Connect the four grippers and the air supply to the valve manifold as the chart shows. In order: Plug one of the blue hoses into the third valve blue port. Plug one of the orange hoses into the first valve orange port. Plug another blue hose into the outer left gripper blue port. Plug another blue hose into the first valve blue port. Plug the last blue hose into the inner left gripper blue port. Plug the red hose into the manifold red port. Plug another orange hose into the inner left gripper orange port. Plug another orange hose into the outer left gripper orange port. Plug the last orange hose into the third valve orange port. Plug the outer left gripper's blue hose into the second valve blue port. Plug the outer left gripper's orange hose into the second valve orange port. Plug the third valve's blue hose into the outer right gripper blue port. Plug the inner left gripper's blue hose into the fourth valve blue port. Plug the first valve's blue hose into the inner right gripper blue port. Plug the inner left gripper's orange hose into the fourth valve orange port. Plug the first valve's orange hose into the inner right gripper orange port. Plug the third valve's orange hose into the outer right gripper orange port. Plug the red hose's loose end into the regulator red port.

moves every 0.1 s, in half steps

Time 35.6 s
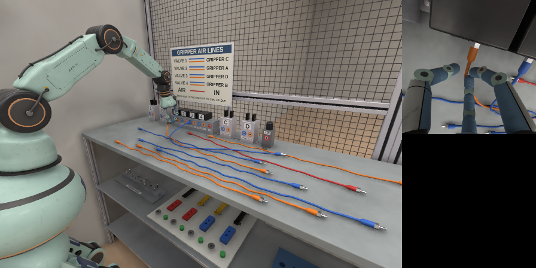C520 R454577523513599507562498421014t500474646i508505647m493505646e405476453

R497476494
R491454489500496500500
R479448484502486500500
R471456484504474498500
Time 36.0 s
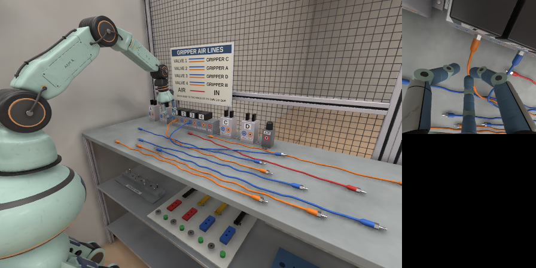C520 R451568521513599509567498426015t500474646i508505647m491505646e403470449

R469476489506464499500
R468496493508458501500
R470506496510454501500
R470506496510454499500
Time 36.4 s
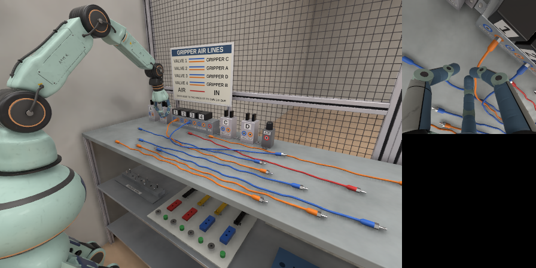C520 R445567520510598518585501448015t500474646i508505647m491505646e400462444

R470508496508456499500
R470508496508456501500
R470508496510454501500
R470506496510454499500
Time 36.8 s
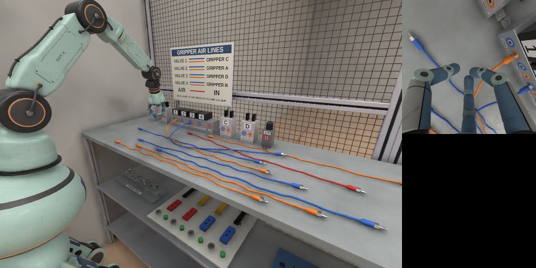C520 R437569519502596528599503484015t500474646i508505647m491505646e398459441

R470508498508454499500
R470510498508456501500
R470512498510456501500
R470512496510454501500
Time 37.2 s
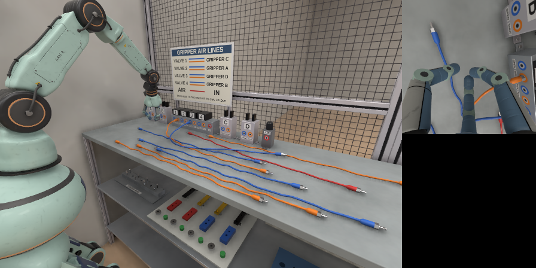C520 R430571519492594533598502518015t500474646i508505647m491505646e398458440

R470512496510454499500
R470512498508454499500
R470514498508454501500
R470514498510454501500
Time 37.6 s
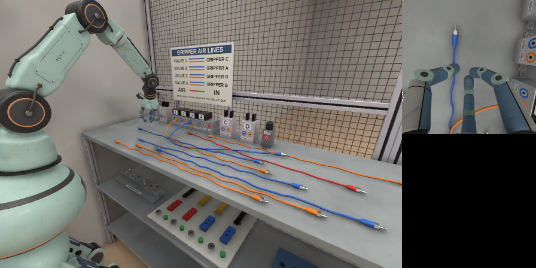C520 R423574518481592535586499551015t500474646i508505647m491505646e399459440

R472514498510456499500
R474512496508460499500
R478510498506468500500
R484506499504478500500
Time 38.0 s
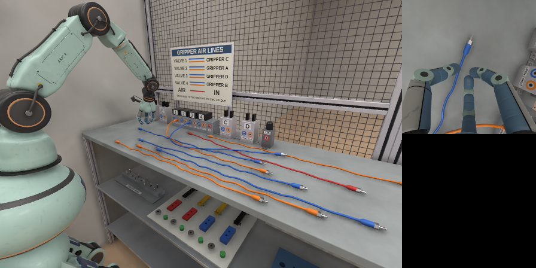C520 R418576518473590534571495571015t500474646i508505647m491505646e400461442

R492504499502488500500
hold
hold
hold
R493518507496498496500
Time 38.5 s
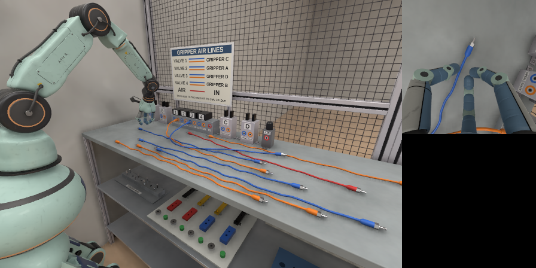C520 R417576518471590533567495574015t500474646i508505647m491505646e400462442

R487536515491496489500
R485542517491494489500
R489540513493496491500
R494536505
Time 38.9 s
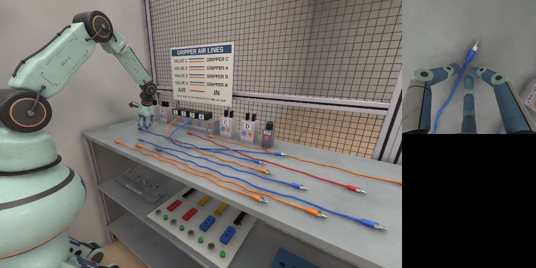C520 R414585521476594526564495577015t500474646i508505647m491505646e399467448

R498528502
R500516500500500498500
Rm499501501
Rt500500501m498501502
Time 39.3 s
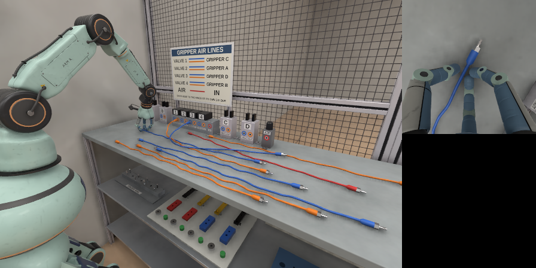C520 R414588521477594526564495577013t500474646i508505647m493505646e399468450

Rt500499502m497501503
Rt500503501i496498500m503498501
Rt500504500
Rt500505500i495497500m503498500
Rt500505500i496498499
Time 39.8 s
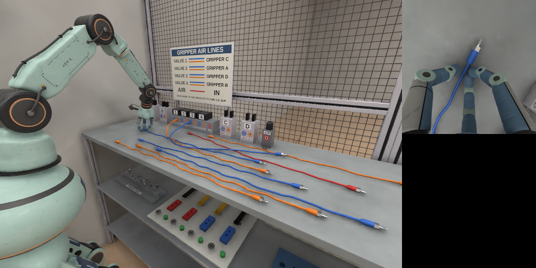C520 R414588520477594525564495577009t500477646i508503648m495503647e399468450

Rt500504501
Rt500504500
Rt500505500
Rt500505500i492497498m505497500
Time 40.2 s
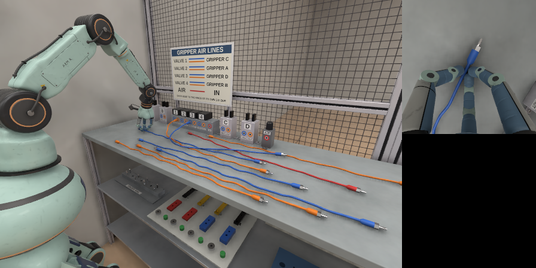C520 R414588520477594526564495577006t500482646i508503648m495503647e399468450

Rt500504500
Rt500505500
Rt500506499m503499499
Rt500507499
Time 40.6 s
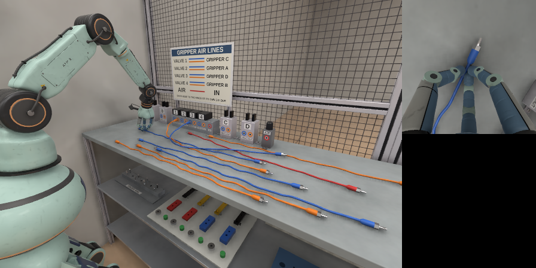C520 R414587520477594526564494577003t500484648i508502650m496502648e399468450

Rt500512494i480491488m516491490
R498508504t500521488i468484476m527484478
R498502504t500529481i461479463m535479465
R498494502
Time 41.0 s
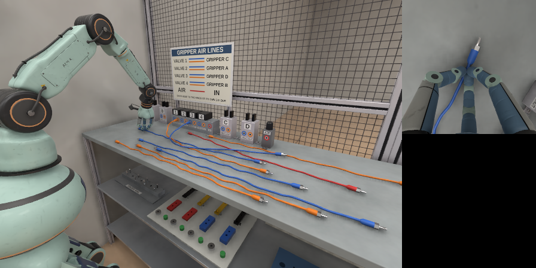C520 R414587521477594526564494577000t500486647i506501649m497502648e399468450

R498482500t500528482
R500470500t500523486i467484472m530483474
R500466500t500517491i474487481m523487482
R500466500t500514493i477490485m520489486
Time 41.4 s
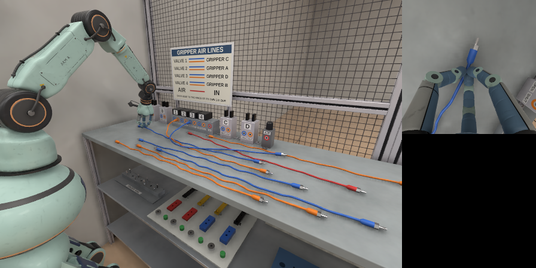C520 R414583521477594526564494577000t500486647i506501649m497502648e398465447

R500468500
R500480502
R500494500
hold
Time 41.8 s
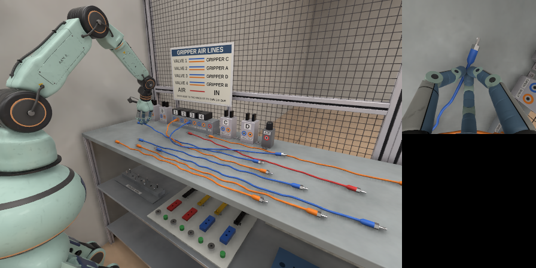C520 R414577521477594526564494577001t500486647i506501649m496502648e397463446

hold
R493492507500510502500
R487484517502522502500
R482476523502534500500
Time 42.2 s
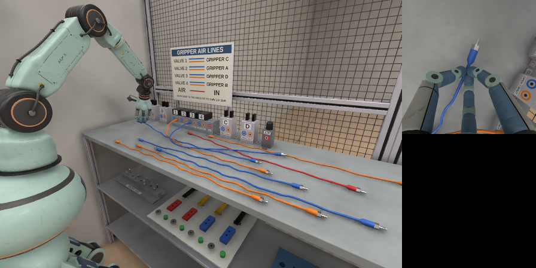C520 R412575523480594529572494569001t500486647i506501649m496502648e396462445

R480472526502540500500
R476472528504542500500
R476474528504544500500
R477476530504544500500
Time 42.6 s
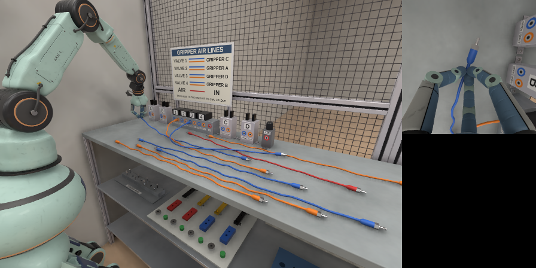C520 R407569530490593536590493542001t500486647i507501649m497502648e390458443

R477478530504544500500
R477484530502544500500
R475488530502546500500
R475494532504546500500
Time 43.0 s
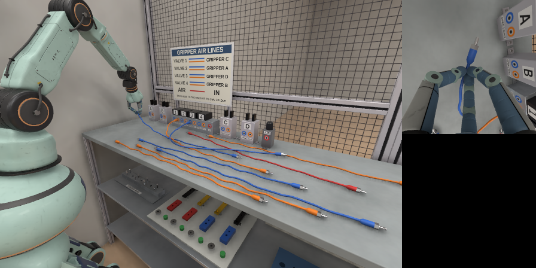C520 R403566536501592539599493514001t500486647i507501649m497502648e384456444

R477498532504544500500
R477502530504544500500
R475502532504546500500
R473504534504546500500
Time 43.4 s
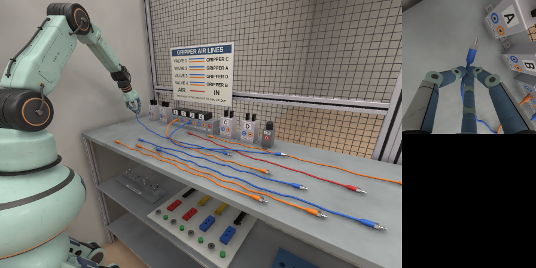C520 R399566543514591539598493480001t500486647i507501649m497502648e379459448

R473508536504546500500
R475510536504546500500
R479514538504546500500t500515492i475489483m521487484
R487522541504542500500
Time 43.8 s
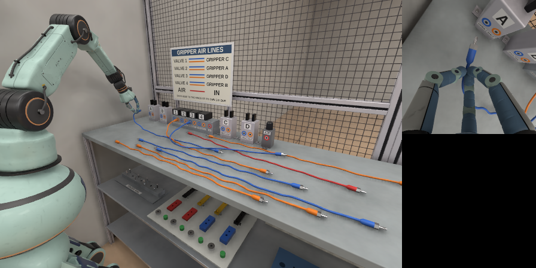C520 R394568551527590534585494448000t500486647i507501649m497502648e374466456

R494530544504538500500t500514493i476490484m520488486
R505532541502530498500t500515492i475489482m521487484
R511530531502518498500t500518490i472487479m524485481
R509518515502508500500t500517491i473488480m523486482
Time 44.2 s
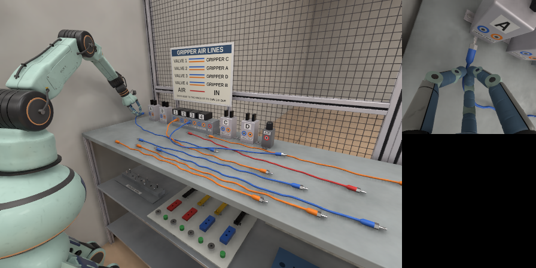C520 R394575559534590528572495430000t500486647i507501649m497502648e371477465

Rt500514493i476489484m520488486
R500498500i476490484
R500500500
hold
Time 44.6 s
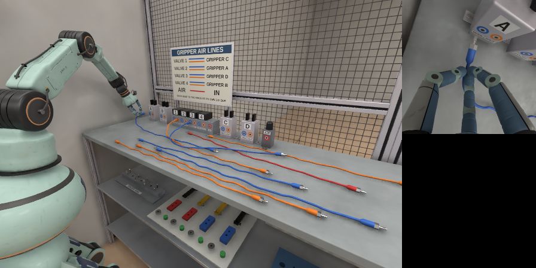C520 R395575560534590529571495430000t500486647i507501649m497503648e372478465

hold
R508502505498504502500
R513504509496508504500
R515506509496508504500
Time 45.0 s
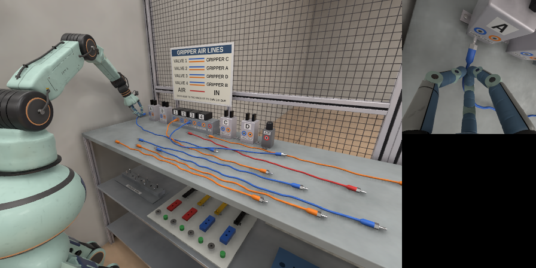C520 R397576561534591526568495427000t500486647i507501649m497503648e372480467

R511504509496508504500
R506504504
hold
hold
hold
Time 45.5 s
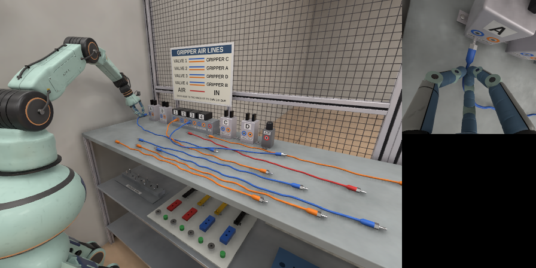C520 R398577562533592523566495425000t500486647i507501649m497503648e373483468

R504500502
R508502505
R506504504
R504504504
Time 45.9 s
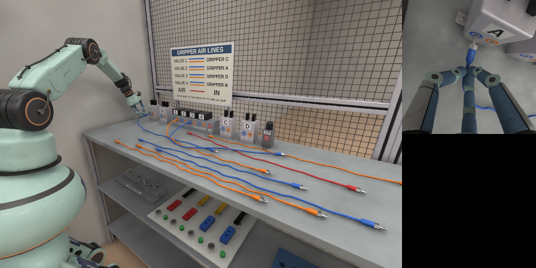C520 R399577562533592523566495425000t500486647i507501649m497503648e374484469

R504504504
R504504504
R504500504
R503498506
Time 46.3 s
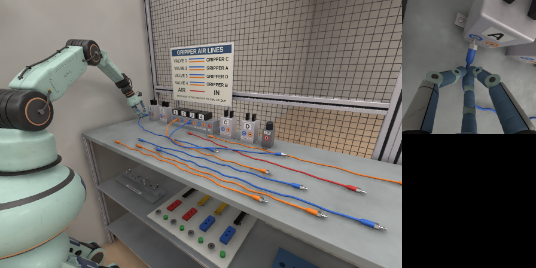C520 R400578563533591523566495425000t500486647i507501649m497503648e374485469

hold
R502500502
Rt500515492i475489483m521487484
Rt500518490i472487479m524485480
R502500502t500522487i467484473m529483475
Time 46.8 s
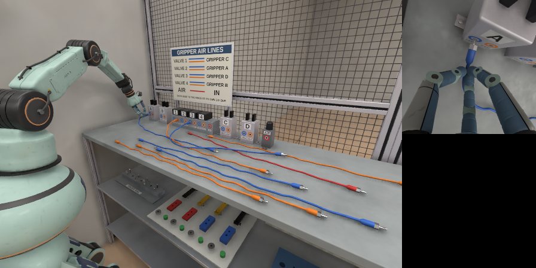C520 R400577564533592523566495425000t500486647i507500649m497502648e374486470

R505500506t500524485i464483469m531481471
R509500511t500526483i462482465m534480467
R511500515t500527482i461481463m535479465
R513500517
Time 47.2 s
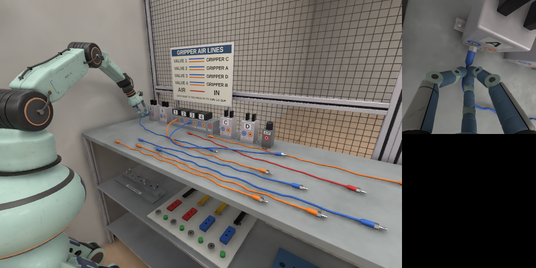C520 R401577566533592523567495426000t500487646i506500649m497502648e374488471

R514500519i461481464
R516502519
hold
hold
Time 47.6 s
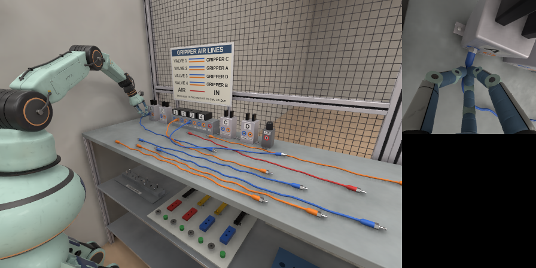C520 R402577567533592523567495426000t500487646i506500649m497502648e375491472

R506500504
R500502496
R497502492
R495502490
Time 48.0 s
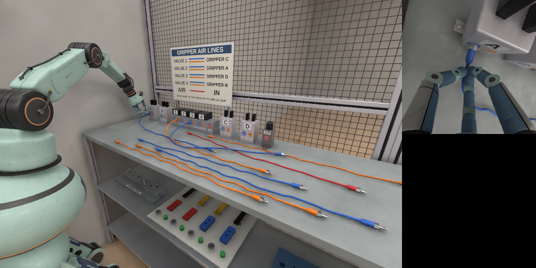C520 R402577566533592523567495426000t500487646i506500649m497502648e375488471

R497502492
Rt500525485i464483468m533481470
Rt500527483i461481464m535480466
hold
Rt500510493i475489481m521488482
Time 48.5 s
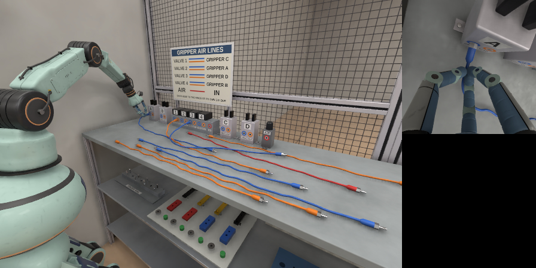C520 R401577565533591524566495425000t500487646i506500649m497502648e374487470

Rt500487500i506507501m493504501
hold
Ri503507500m494504500
Ri499502498m497501499
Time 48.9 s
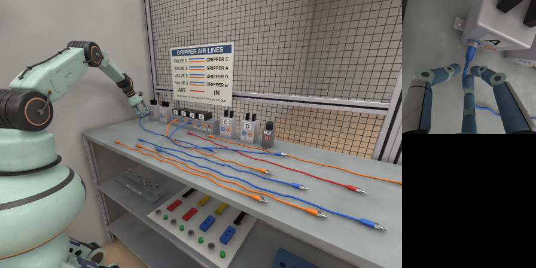C520 R401578565533591523566495425015t500474646i510506649m493505647e374487470

hold
hold
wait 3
R494476496
R491454485500498500500
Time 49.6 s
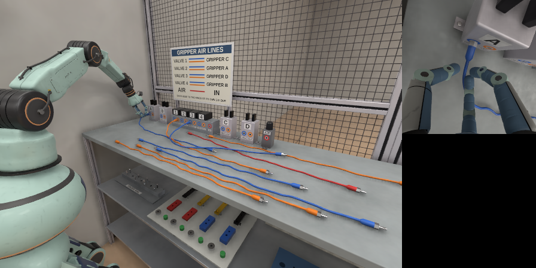C520 R401577565533592523566495425014t500474646i509505647m492505646e374485469

R499446466494490501500
R512450449488480503500
R527472436484470505500
R538494427479464508500
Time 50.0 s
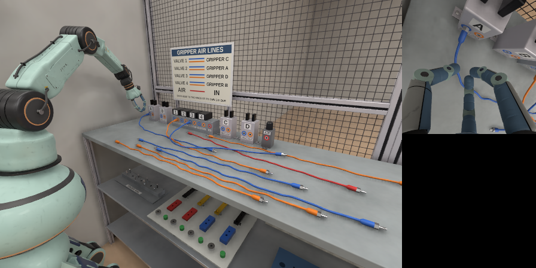C520 R403566554528594521577491437015t500474646i509505647m492505647e377473461

R542504425477462508500
R544506423479460508500
R545506421479458508500
R545504417481458510500
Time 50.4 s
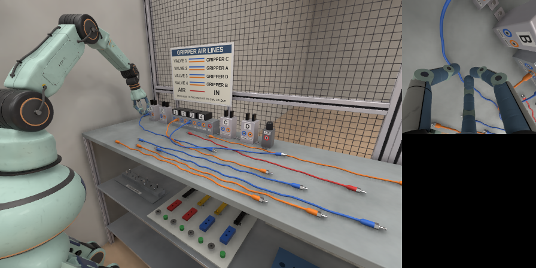C520 R412567537517598513593488465015t500474646i509505647m492505647e384465453

R547504416483458511500
R549504412485458511500
R549506412487458513500
R547506412491460515500
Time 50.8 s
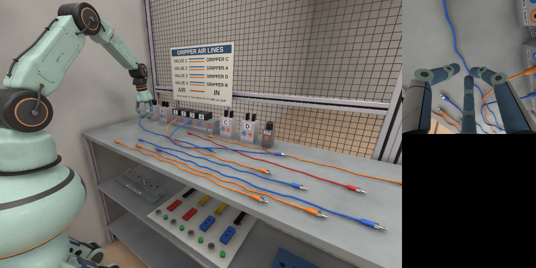C520 R422568517505600507600495497015t500474646i509505647m492505647e391459445

R547506412495462516500
R549506412497462516500
R549506414501464514500
R547506414503466512500
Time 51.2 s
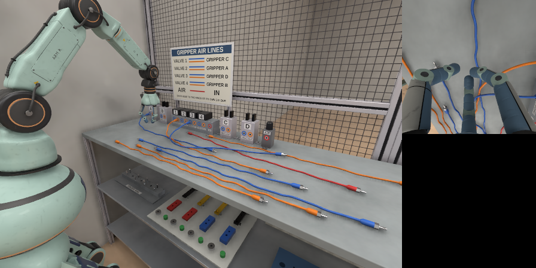C520 R432570497492600505597506525015t500474646i509505647m492505647e398455436

R545508415507468511500
R545510415509470509500
R547510416513472507500
R545510417516474505500
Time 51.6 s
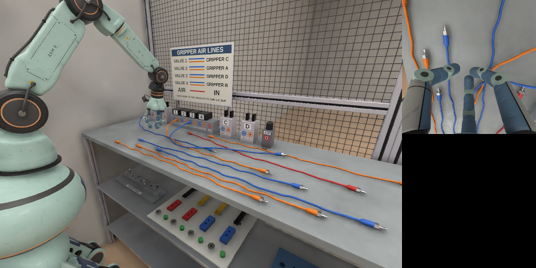C520 R441571479484598510588510547015t500474646i509505647m492505647e404453427

R545510415518474505500
R545510415518476503500
R543510417520478504500
R543512419520478504500
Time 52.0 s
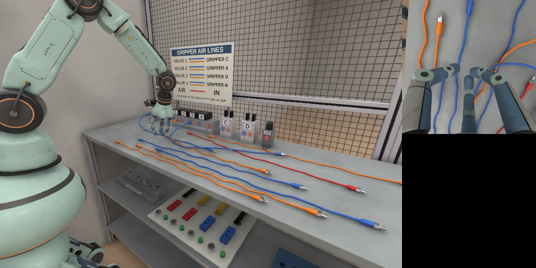C520 R451573460478595521578504563015t500474646i509505647m492505647e410452418

R545512419520476504500
R541512421518478503500
R534510435516482503500
R524506456512488501500
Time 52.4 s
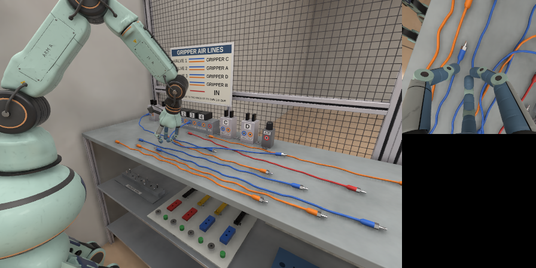C520 R459576444471591531567496574015t500474646i509505647m492505647e419456411

R512502477506492500500
hold
R500502500498500500500
hold
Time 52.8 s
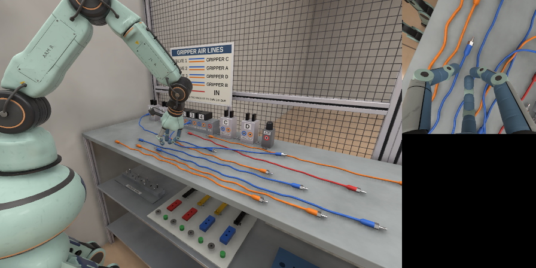C520 R461576441470590532565495576015t500474646i509505647m492505647e421456409

hold
R491518507497498494500
R483536515491496489500
R481542514491494489500
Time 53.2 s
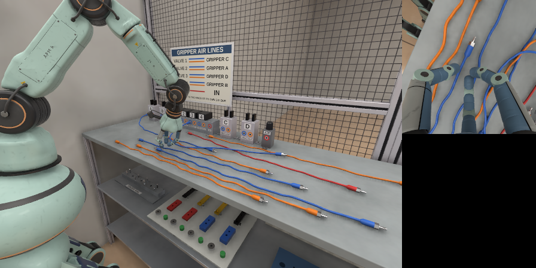C520 R459580442473592529563495577015t500474646i509505647m492505647e421457411

R487540511493496491500
R492534505
R496528502498500498500
R498516500
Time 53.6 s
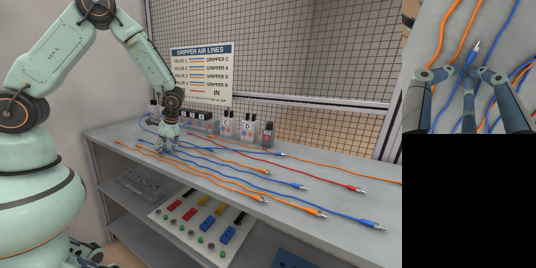C520 R457587444476594525562495579014t500474646i509505647m493505646e422459414

Rt500499501
R502508500m497501502
Rt500497502m495501503
Rt500499501i498499500m499500501
Rt500504501i495497500m503498501
